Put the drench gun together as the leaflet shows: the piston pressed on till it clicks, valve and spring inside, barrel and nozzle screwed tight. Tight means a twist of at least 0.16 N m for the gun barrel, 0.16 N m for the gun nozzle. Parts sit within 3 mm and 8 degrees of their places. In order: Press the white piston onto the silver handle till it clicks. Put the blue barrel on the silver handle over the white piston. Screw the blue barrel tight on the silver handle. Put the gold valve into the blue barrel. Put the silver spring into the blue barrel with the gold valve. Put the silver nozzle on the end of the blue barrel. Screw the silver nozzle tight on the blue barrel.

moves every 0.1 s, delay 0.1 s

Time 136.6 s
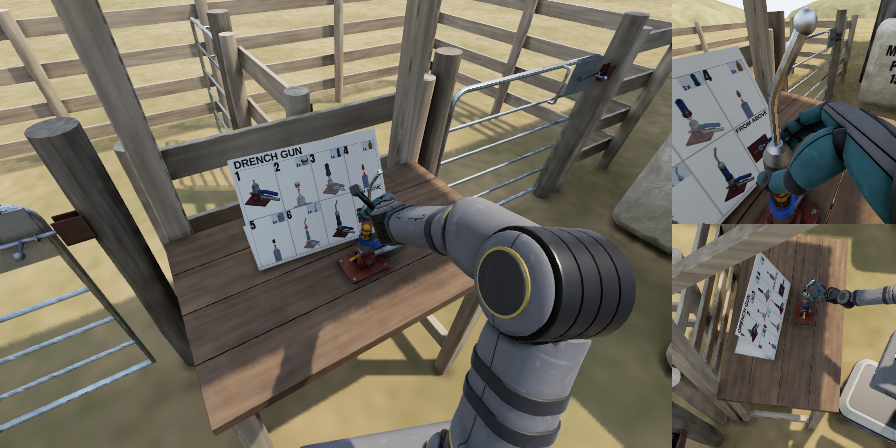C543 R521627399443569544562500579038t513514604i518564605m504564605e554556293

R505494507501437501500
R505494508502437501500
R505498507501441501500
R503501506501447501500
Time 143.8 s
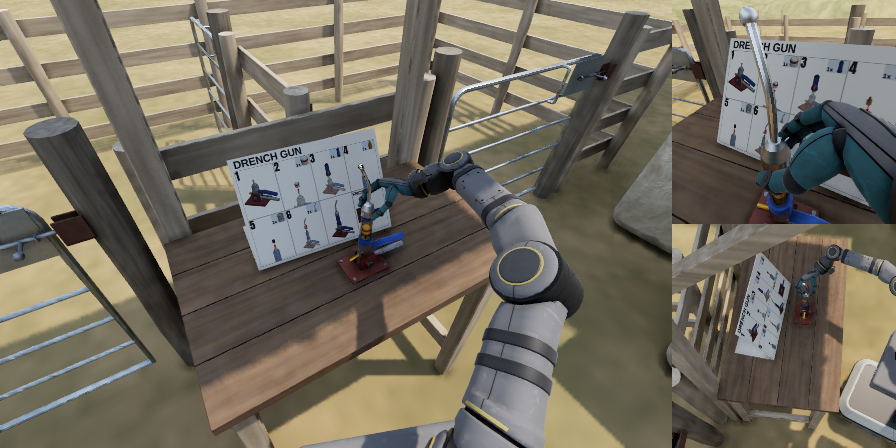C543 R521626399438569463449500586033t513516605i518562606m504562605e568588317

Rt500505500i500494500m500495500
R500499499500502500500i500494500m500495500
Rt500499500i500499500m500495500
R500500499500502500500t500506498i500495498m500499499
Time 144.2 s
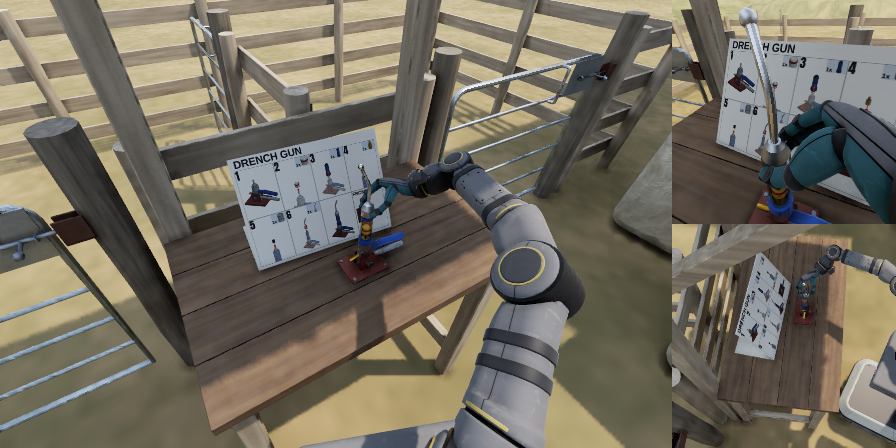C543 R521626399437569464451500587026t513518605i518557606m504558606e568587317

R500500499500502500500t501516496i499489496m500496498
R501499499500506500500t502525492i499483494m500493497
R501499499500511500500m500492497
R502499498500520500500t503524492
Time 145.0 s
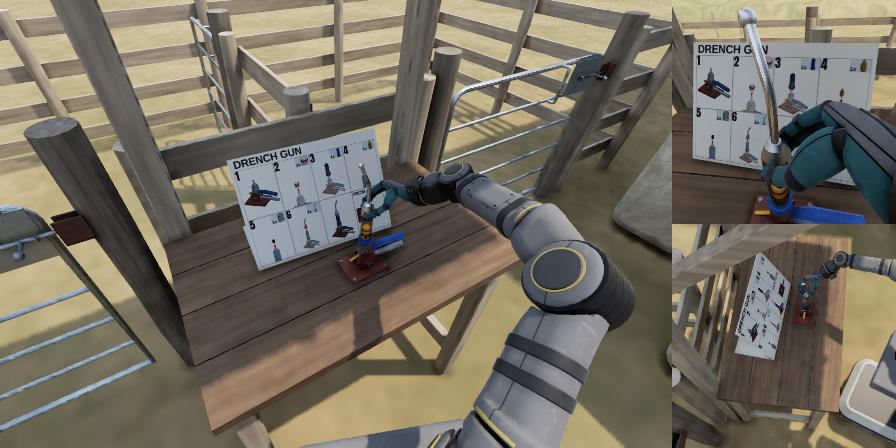C543 R521626399429569488484500599023t512521604i519556605m504557605e572572303

R499501493500562500500
R499502493500562500500
R499500494501559500500e421462482
R500498495501557499500e429476491
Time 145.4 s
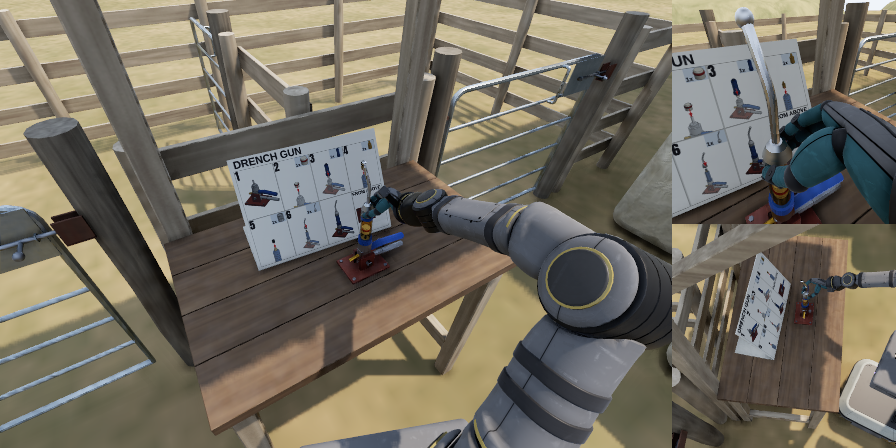C543 R520627399436569533547501588022t512522604i519555605m504558605e555556293

R499497495501559499500t504522493
R498498495499563500500
R497499494498565500500
R496499494498563500500t505524492i498486496
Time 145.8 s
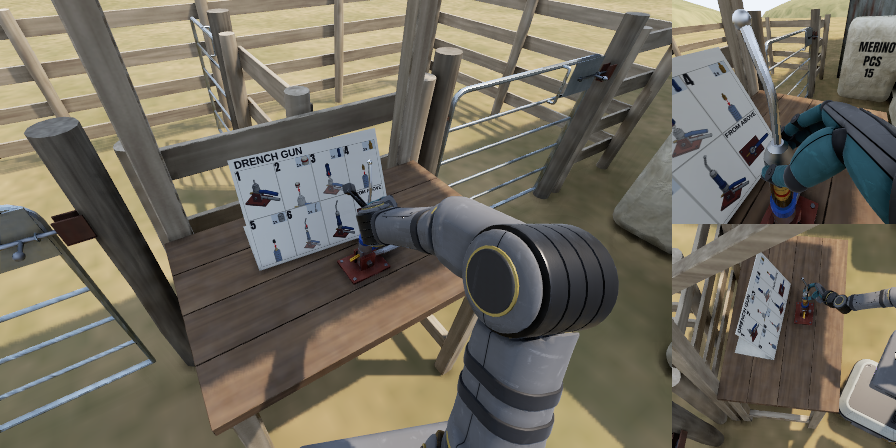C543 R521626400469568567591501542022t512521604i519554605m503557605e541556297

R495500495498558499500
R495500495499550499500i498487496
R496500496499541499500t503517495i499490496m500495498
R497499496500530499500t503519494i499489496
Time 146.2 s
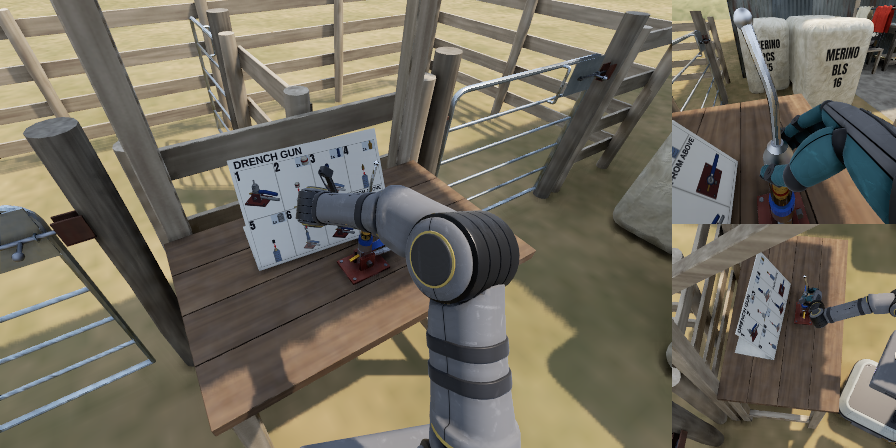C543 R521627399513569571598501480022t514521604i518554606m504557605e531568312

R498499497500518499500t502521493i499487495m500494498
R499499497500509500500t502524492i499485495m500493498
hold
hold
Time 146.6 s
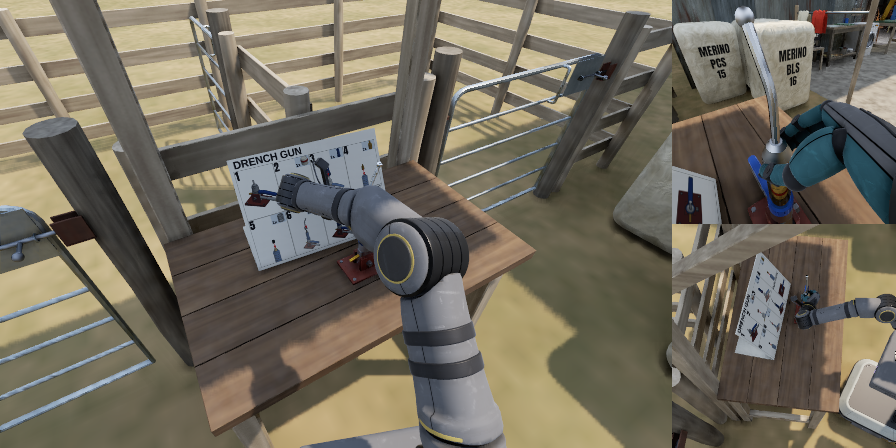C543 R521627398528570566592500460022t515521604i518555605m503557605e527574316

Rt501524492
Rt501522493i498486495
Rt500510498i499494498m500497499
R500498497500498500500t500499500i501500500m500501500
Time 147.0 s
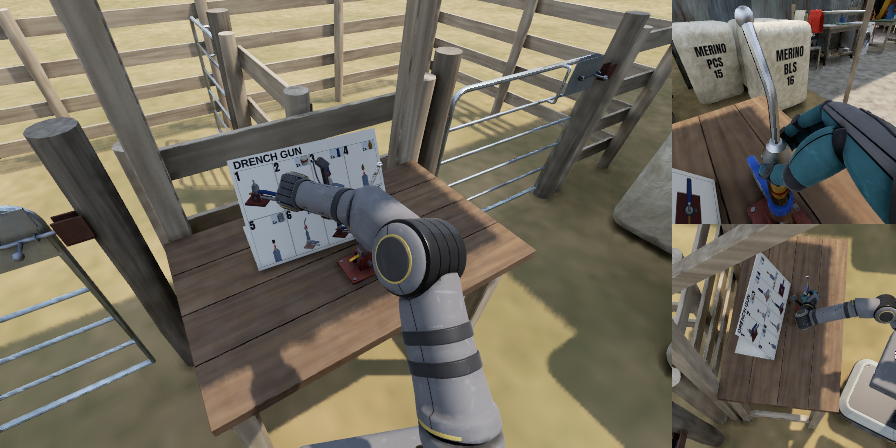C543 R521627398529570566591501459022t515520605i518555605m503557605e527574316

R500498497500494500500t500499500i501501500
R501498497501488500500t500499500i500502500m500502500
R503499499501479500500t500499500i500502500m500502500
R505499499501471500500t500497500i500503500m500504500
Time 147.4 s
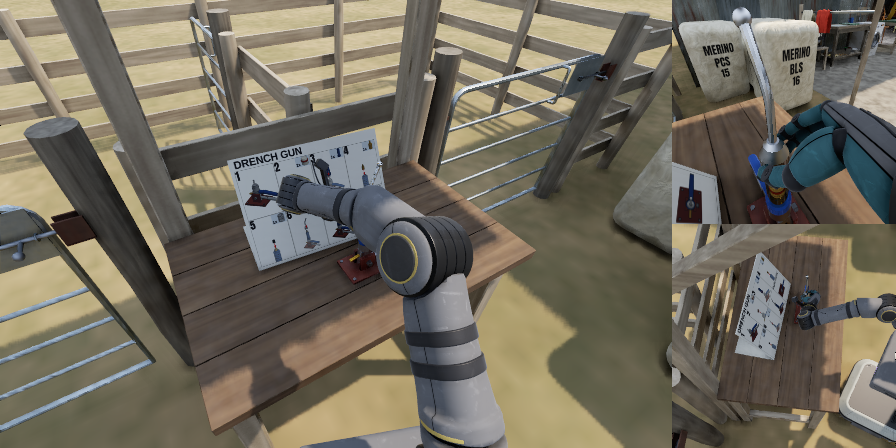C543 R521627398522569569595501469028t515518605i519558606m503559605e530570314

R506499500500460500500t499494499i499508499m500506500
R507499501500451500500t498495499i499506499
R507499501500443500500t498498500i499504500
R507499502500438500500
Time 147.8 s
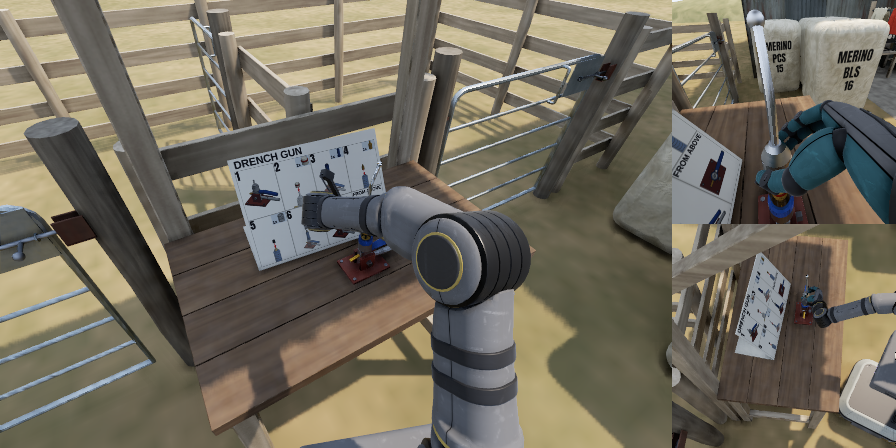C543 R521626399488569572599500516038t514513604i518565605m503564605e538559301

R505500501500438500500e525480461
R504502501499440500500e535493477
R503504500498441500500e557508494
R504504502498440499500e577526506
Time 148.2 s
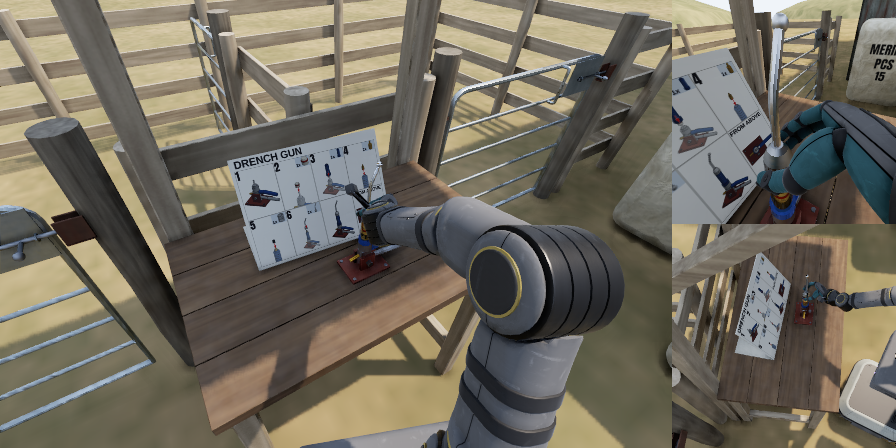C543 R520627399447569549568500574038t513514605i518565606m503565605e548555293

R505499504499439500500e583541516
R506495507501437501500
R506494508502438501500
R506498507501443501500
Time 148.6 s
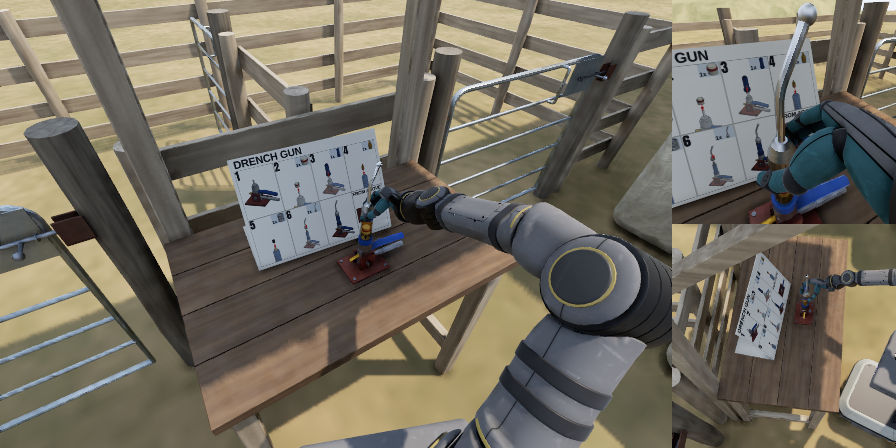C543 R520626399428569505507501600038t513514605i518565606m503565605e570568299

R503501506501450501500
R502502505500460501500
R501502503500470500500
R500501501500482500500
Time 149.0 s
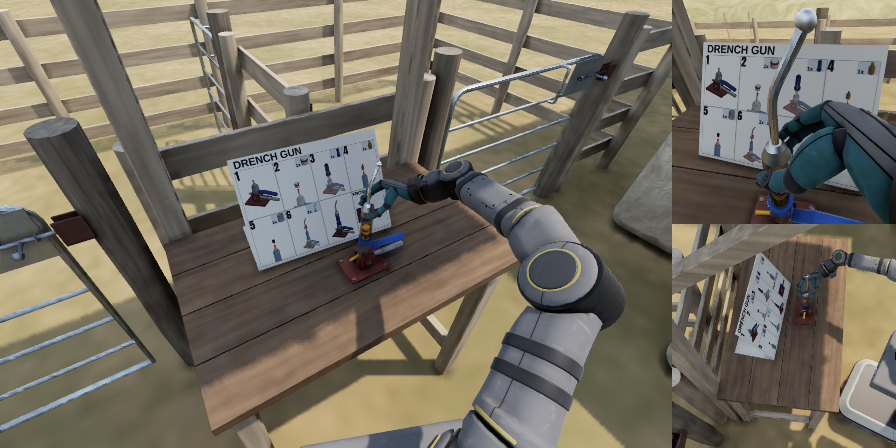C543 R521626399434569470459500591038t513514605i518565606m503565605e571584313

R500500500500491500500
hold
hold
R500500500
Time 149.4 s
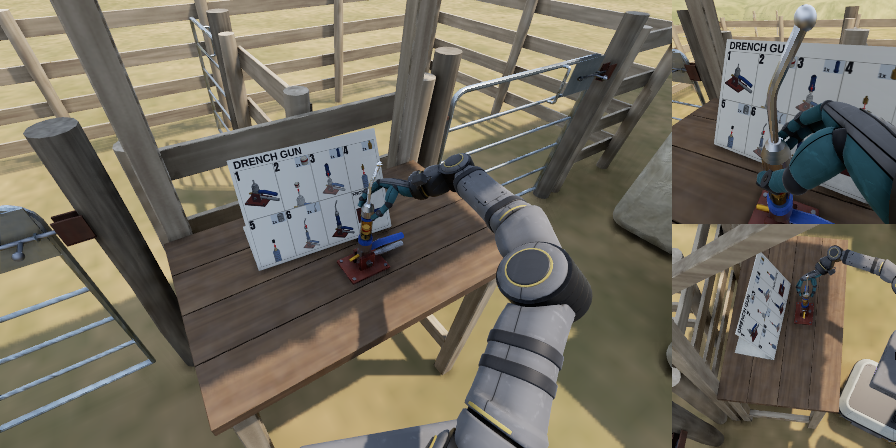C543 R521626399437569465452500588038t513514605i518565606m503565605e569587316

Rt500502500i500498500m500499500
Rt500506500i500494500m500495500
R500500500500501500500
Rt500505500i500494500m500495500
R500500500500502500500t500505500i500494500m500495500
Rt500502500i500494500m500495500
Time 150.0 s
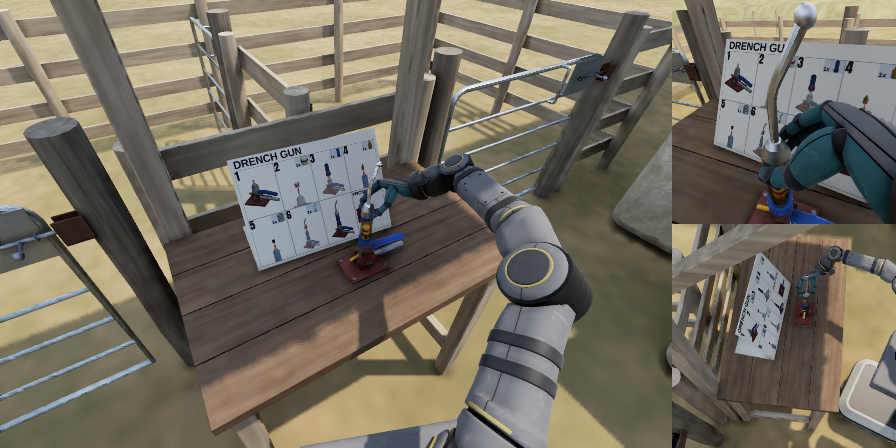C543 R521627399437569466452500588027t513519605i518559606m503559605e570586316

R501500500500502500500i500497499m501500500
Rt500511497i500493498m500498499
R501500499500502500500t501521494i499487496m500495498
R500499499500506500500t502525491i499483494m500492497
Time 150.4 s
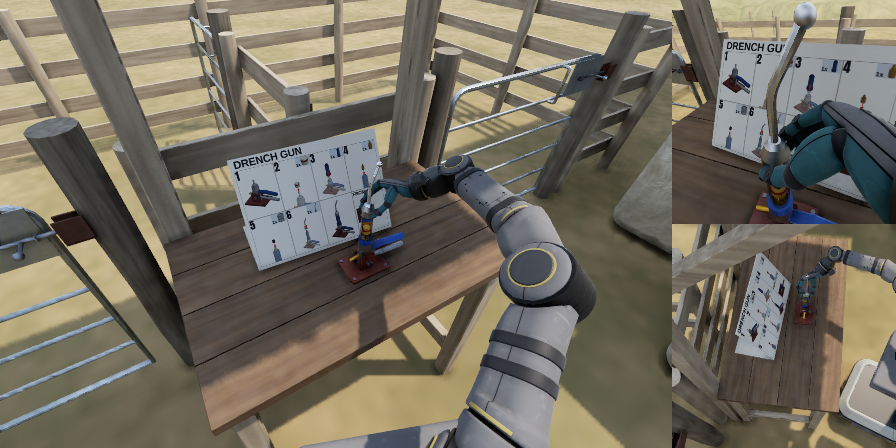C543 R521627399436569467454500589024t513521604i518557606m503558605e570586315

R501499499500511500500
R502499499500520500500t503524492i499483494m500491497
R502499498500529500500
R502499496500540500500
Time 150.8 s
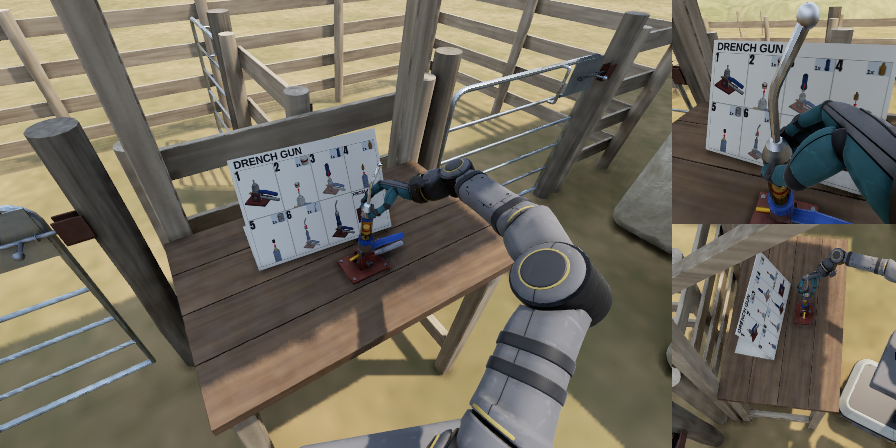C543 R521627399432569476466500594022t513521604i518556605m503557605e573579309

R501499495500550500500
R501500493500557500500
R500501493500562499500
R499501493500563499500e422450475
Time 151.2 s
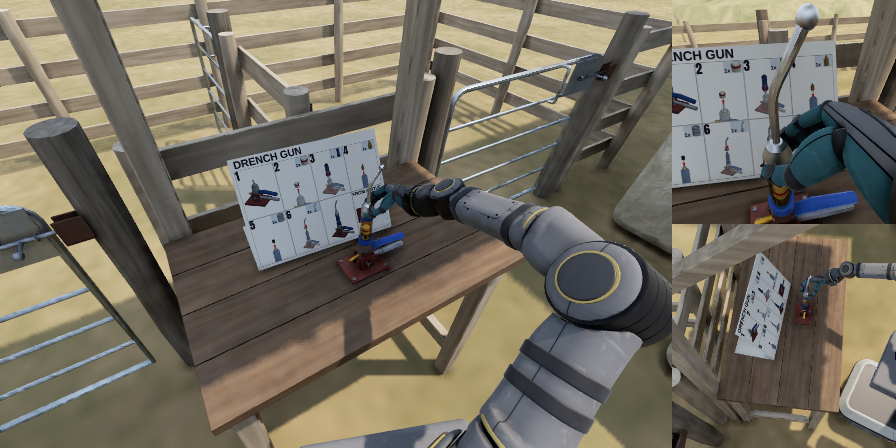C543 R520627399430569519527500596022t512521604i518555605m503557605e567563296

R499499494501561499500e417463484
R499498495501560500500e431480495
R498498495501561499500
R497499495499564499500
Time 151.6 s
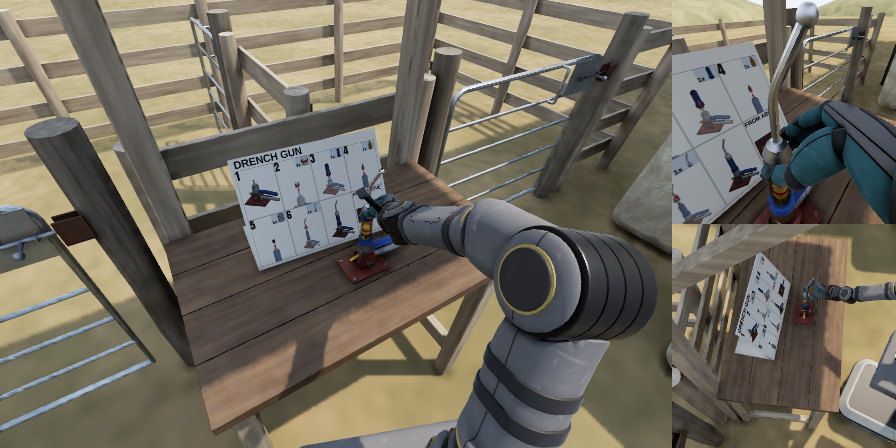C543 R521627399452568555575500566022t513521605i518555605m503557605e545554293

R496500495498565499500
R495500496498563500500t503526491i499485495m501493498
R494500496499558500500
R495500497500550499500
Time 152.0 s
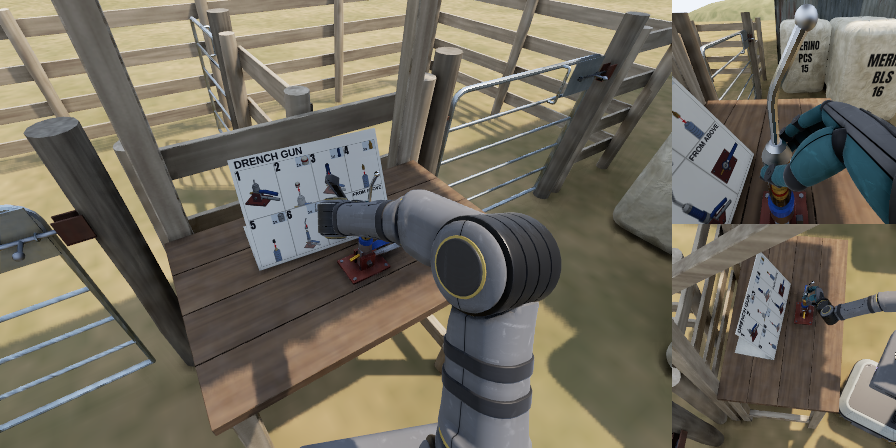C543 R521627399504569572600501494022t512521605i517555605m503556605e536563307

R496500497500540499500
R497500498500529499500
R498500498500517499500
hold
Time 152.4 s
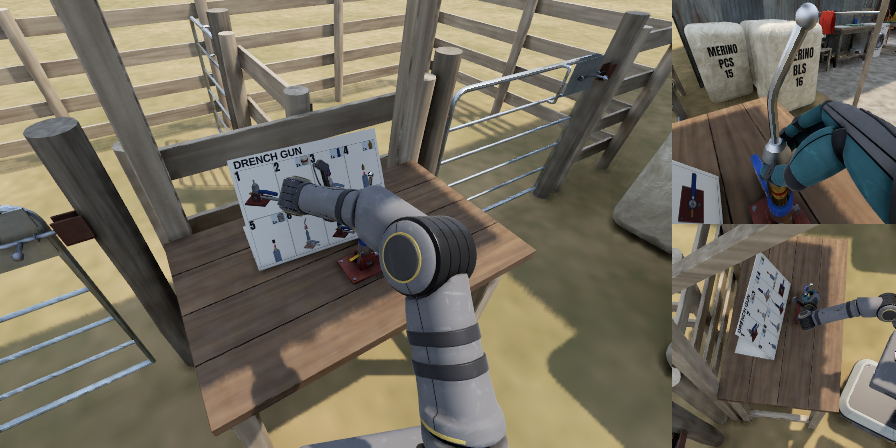C543 R521627398529569566591500459022t513521605i517555605m503556605e527575317

hold
R500499498500500500500
hold
Rt501522493i500487496m500494498
Rt500510498i500494499m500498499
R500499498500498500500t500499500i499500500m500501500
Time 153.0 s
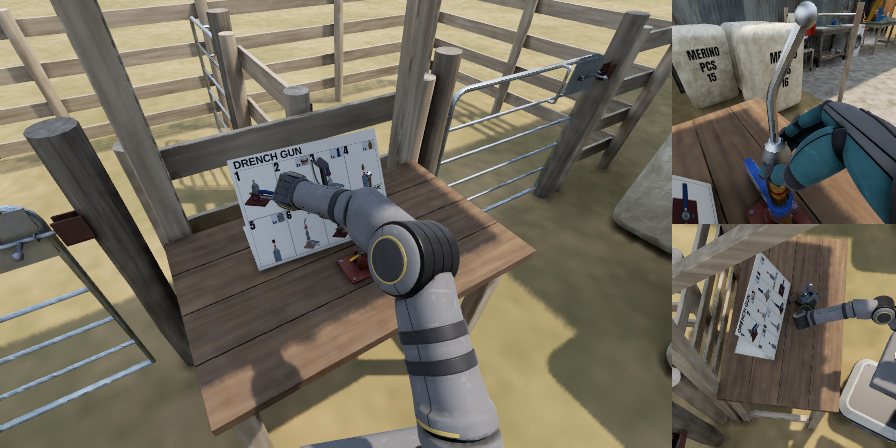C543 R521627398533569564589499455023t514520605i518555606m503556605e526576317

R501499498500494500500t500499500i499501500m500501500
R502499498500487500500t500499500i499502500m500502500
R503499499500478500500t499499500i500502500m500502500
R504499499500468500500t499496499i500505499m500505500
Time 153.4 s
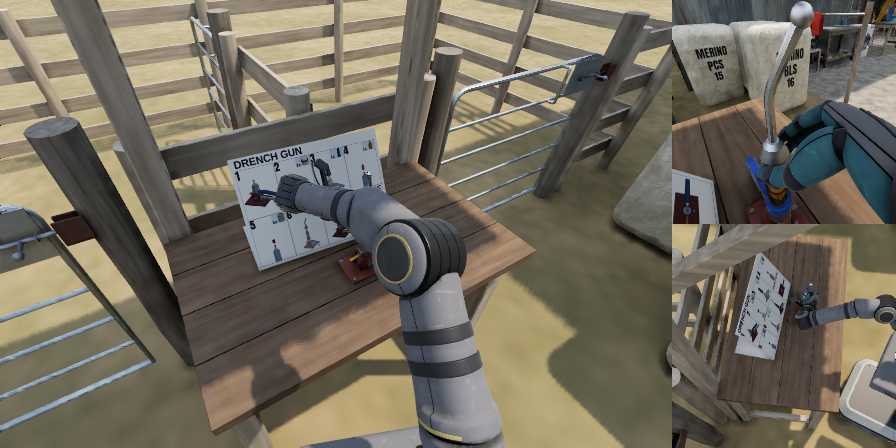C543 R521627398526569568594499465028t515518605i517558606m503558605e529572315

R506499500500458501500t499494499i500507499m500506500
R507499500500448501500t499495499
R507499501500441500500t499498500i500503500
R507499501499436500500t499501500
